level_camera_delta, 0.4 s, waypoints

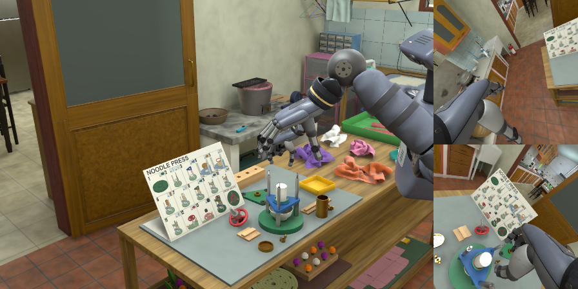R 216 710 1578, 1 100 0, -92 0 38, 35, tips 14 12 124, 15 81 125, 6 43 74, -10 41 66, -22 39 60. L 149 399 930, 0 100 0, 97 0 -26, 96, tips 15 12 123, 21 -106 124, 4 -106 125, -13 -107 122, -28 -104 102. Base. Camera 978, -1 37 93, 100 3 0

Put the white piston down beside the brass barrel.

R504574492499488501499t500500500i500500500m500500499r500500500l500500500 L500500500 B500500500
